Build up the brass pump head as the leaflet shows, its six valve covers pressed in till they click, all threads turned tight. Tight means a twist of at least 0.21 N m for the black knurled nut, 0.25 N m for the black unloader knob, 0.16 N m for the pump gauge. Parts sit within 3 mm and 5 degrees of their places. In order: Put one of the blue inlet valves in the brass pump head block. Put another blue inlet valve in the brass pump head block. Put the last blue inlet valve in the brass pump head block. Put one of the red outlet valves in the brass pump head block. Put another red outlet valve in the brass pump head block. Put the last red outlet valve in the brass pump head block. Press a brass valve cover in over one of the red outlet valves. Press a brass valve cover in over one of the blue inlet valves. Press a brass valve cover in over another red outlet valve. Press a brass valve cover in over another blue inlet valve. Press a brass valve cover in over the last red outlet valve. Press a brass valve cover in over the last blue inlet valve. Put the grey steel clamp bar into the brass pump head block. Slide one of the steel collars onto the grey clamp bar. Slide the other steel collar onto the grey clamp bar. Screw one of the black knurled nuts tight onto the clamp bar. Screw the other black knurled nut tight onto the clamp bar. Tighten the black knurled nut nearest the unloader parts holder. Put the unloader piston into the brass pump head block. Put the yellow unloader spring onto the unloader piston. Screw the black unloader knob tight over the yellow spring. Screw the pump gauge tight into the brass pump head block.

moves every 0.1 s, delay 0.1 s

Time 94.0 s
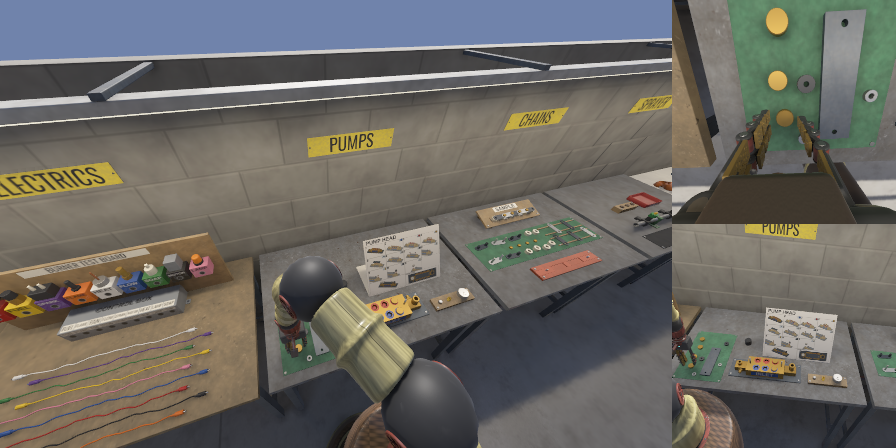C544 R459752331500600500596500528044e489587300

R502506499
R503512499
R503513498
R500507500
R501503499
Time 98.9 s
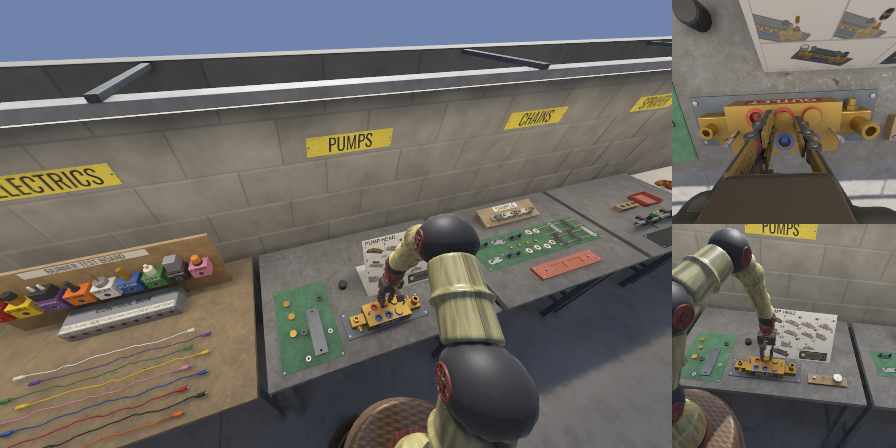C544 R555742373500600500596500528030e551582320

R500501499
R501503499
R501505499
R501507499
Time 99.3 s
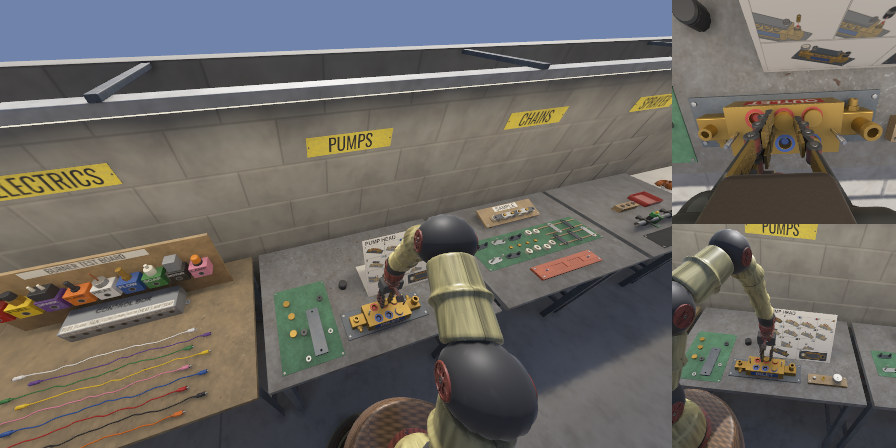C544 R555743374500600500596500528030e552583321

R501509498
R501510498
R501511498
R501513497
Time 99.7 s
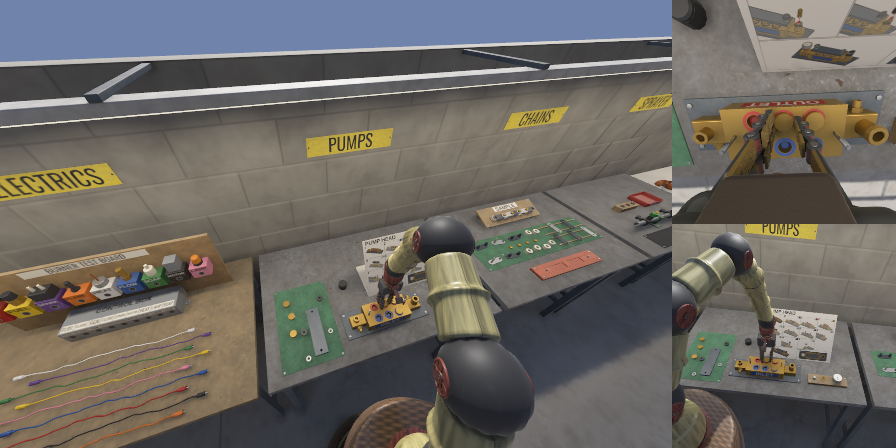C544 R555746375500600500596500528030e552585323

hold
hold
hold
R501506498
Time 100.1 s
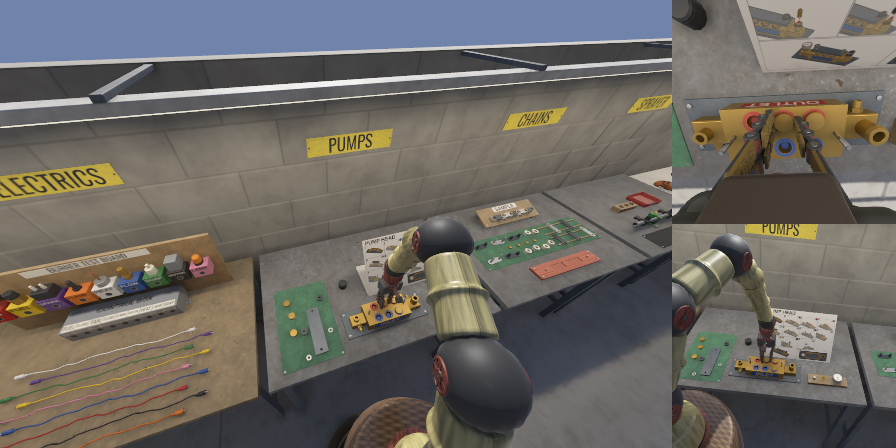C543 R555746376500600500596500528030e552586325

R501500498
R501497498
R501496498
hold
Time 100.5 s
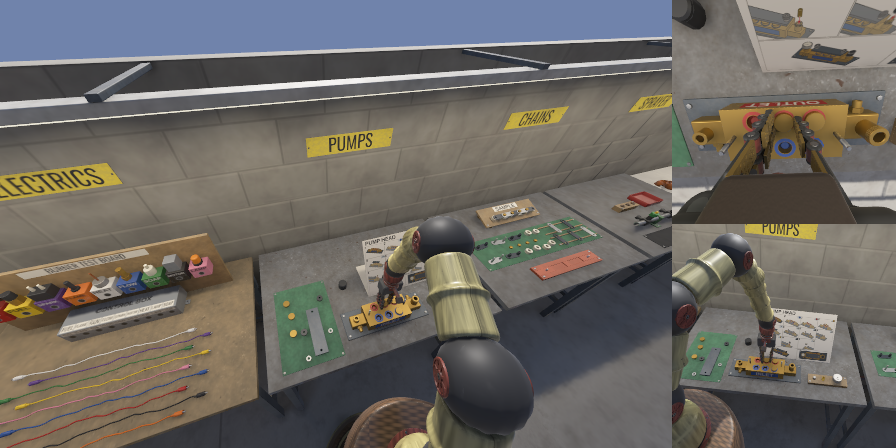C544 R555746373500600500596500528030e552585322

hold
hold
R501497499500500500510
R501497499500500500507
hold
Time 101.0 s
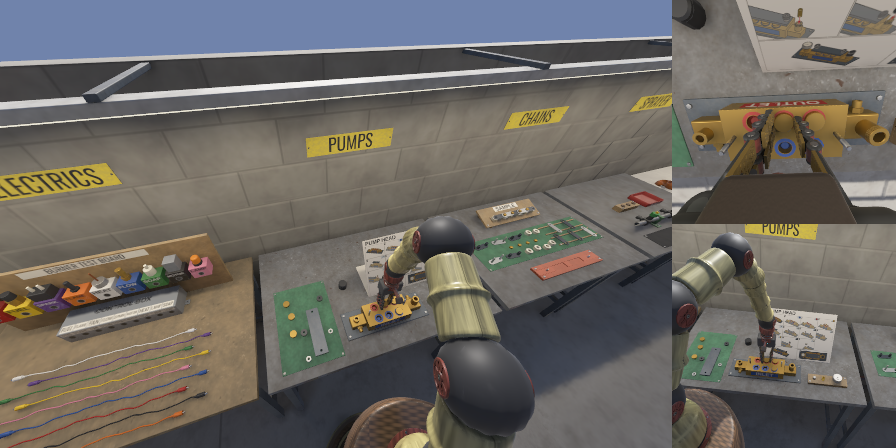C544 R555746373500600500596500528031e552585322

hold
hold
hold
hold
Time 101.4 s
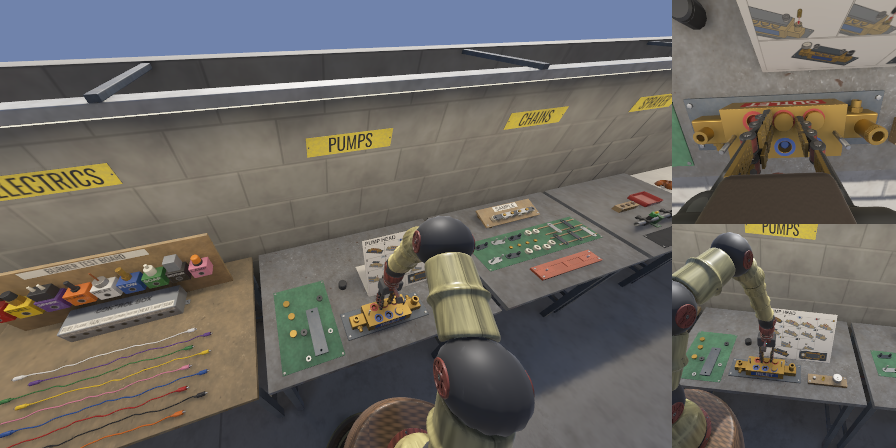C544 R555746374500600500596500528037e552585322

hold
hold
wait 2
R501490499
R498482498500500500507
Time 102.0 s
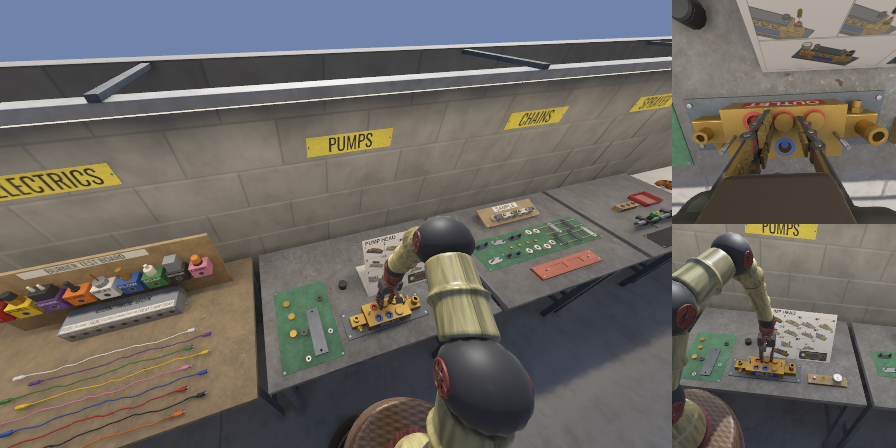C544 R555745373500600500596500528037e552584322

R485474498
R469475495
R454483495
R445494494
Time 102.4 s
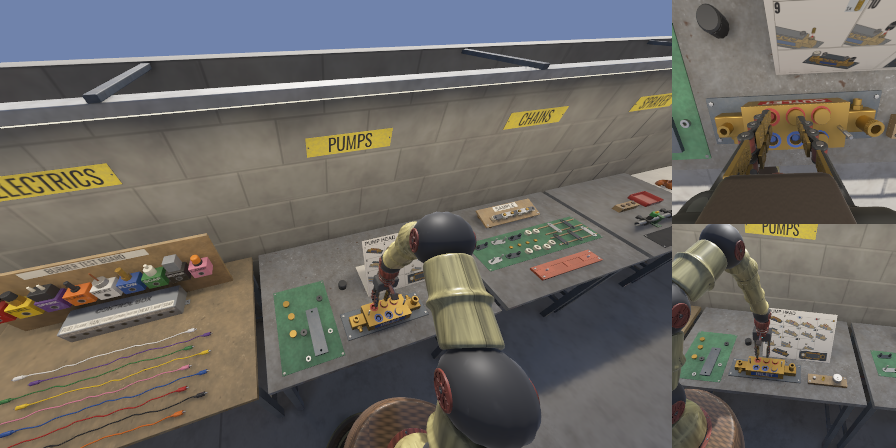C544 R544736373500600500596500528044e544577318

R442502493
R443504494
R444505494
R444504493
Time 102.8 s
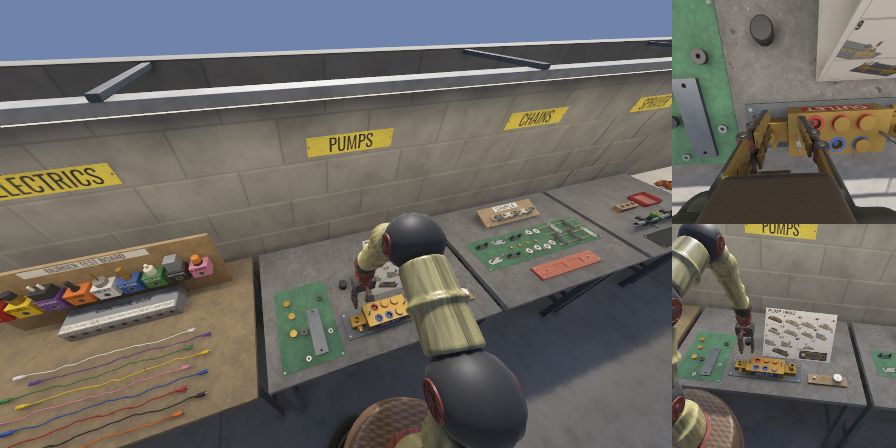C544 R521738371501600500596499528044e531579317

R443504493
R443503494
R443504494
R443504494
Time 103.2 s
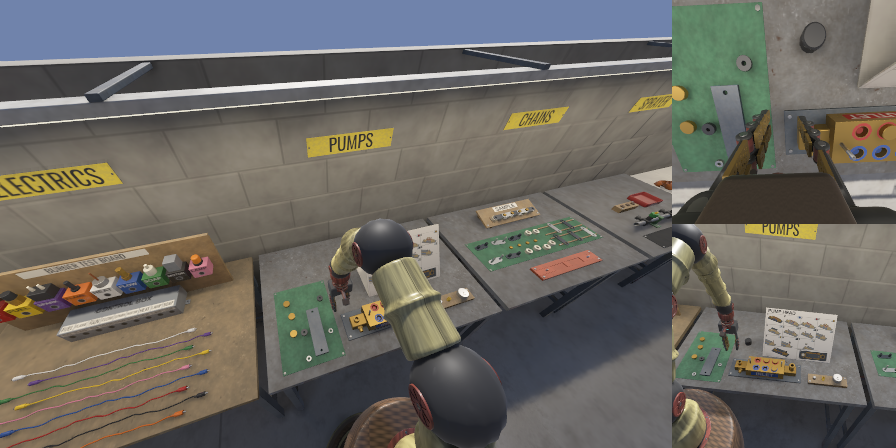C544 R498740369501600500596499528044e517582316

R443504494
R443504494
R444504494
R444504494
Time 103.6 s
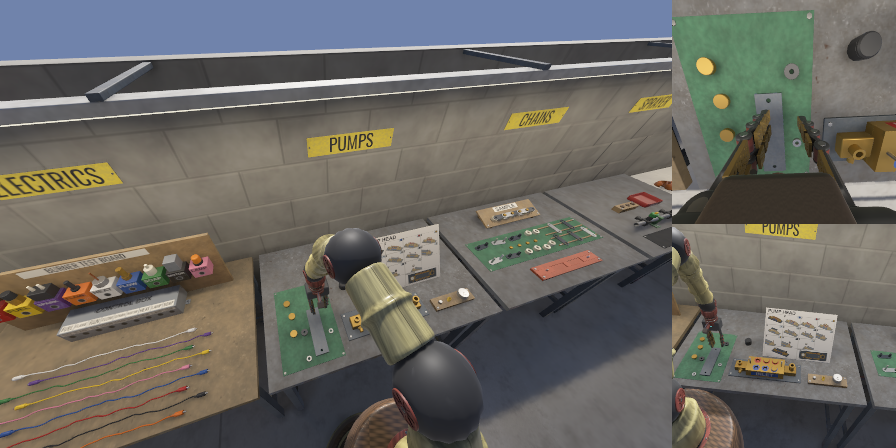C544 R475742367501600500596499528044e504587314

R444504494
R445506493
R453511495
R465517496
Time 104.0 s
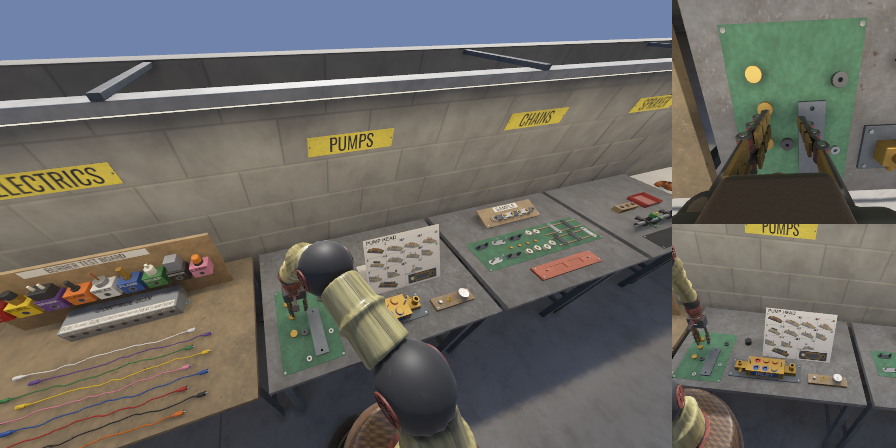C544 R453746365501600500596499528044e492594313

R483518497
R495514499
R502507499
R502501499501500501500
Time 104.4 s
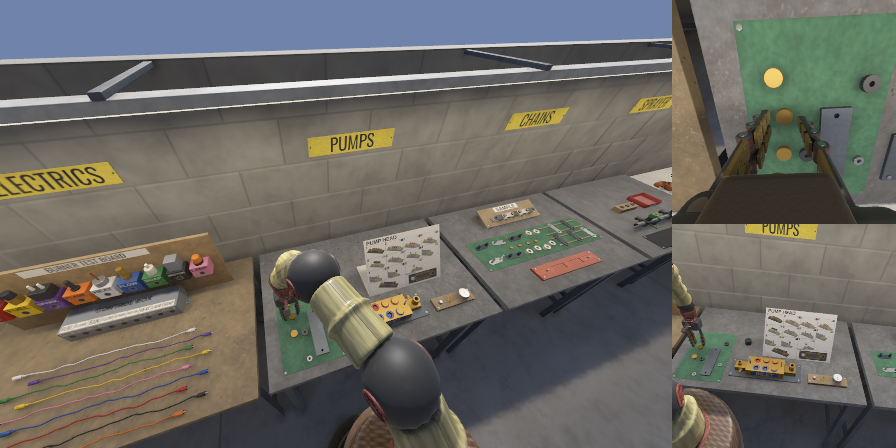C544 R448752365501600499596499528044e489600313

hold
hold
hold
R501506500
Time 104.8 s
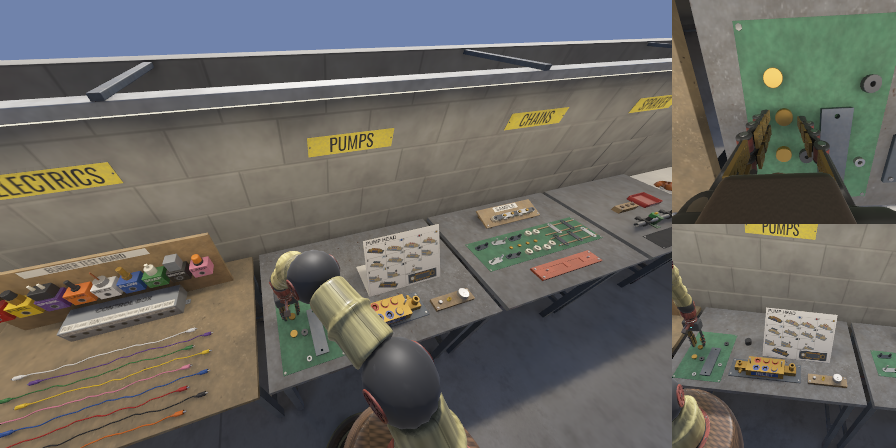C544 R448752365500600500596500528044e488600313

R501512500
R501513499
R500507500
R501503499
